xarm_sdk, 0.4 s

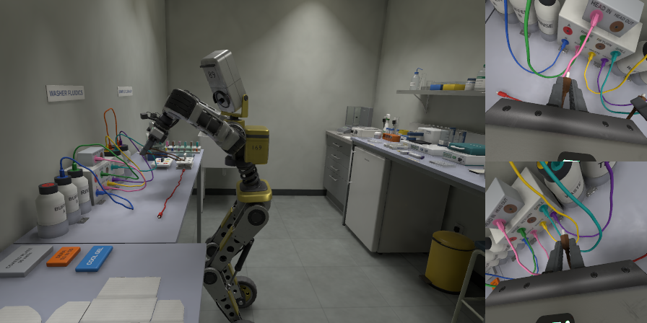R 452 -7 203, 55 4 -83, -33 -91 -26, 14. L 427 161 215, 57 11 -81, 21 -98 2, 14. Base. Camera 63 1418 489, -5 -97 -24, -100 4 3
right.set_servo_cartesian([451.7, -7.0, 202.9, -162.5, -29.3, -28.6])
right.set_gripper_position(107)
left.set_servo_cartesian([426.9, 160.8, 214.6, 178.9, -35.4, 13.0])
left.set_gripper_position(105)
base.move(0.0, 0.0, 0.0)

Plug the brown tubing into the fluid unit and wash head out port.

right.set_servo_cartesian([495.2, 46.5, 177.7, -157.0, -32.1, -15.1])
right.set_gripper_position(3)
left.set_servo_cartesian([461.8, 171.8, 228.1, 180.1, -35.0, 5.7])
left.set_gripper_position(3)
base.move(0.0, 0.1, 0.0)
